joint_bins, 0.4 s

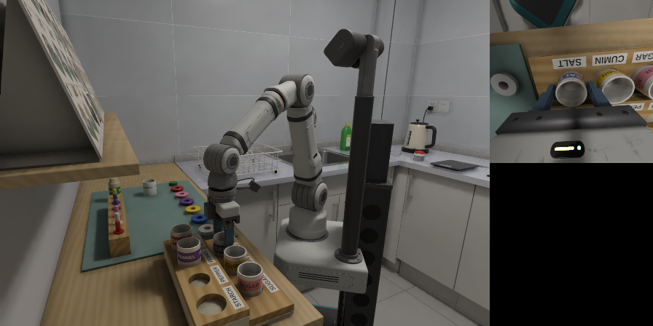R joints -62 14 108 0 58 23, 280 410 54, 0 0 -100, -62 79 0, 64. Torso joints 340. Base. Camera 84 1053 435, 20 -95 -24, -98 -21 0

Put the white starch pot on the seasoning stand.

131 120 118 128 146 125 149 128 128 128 128
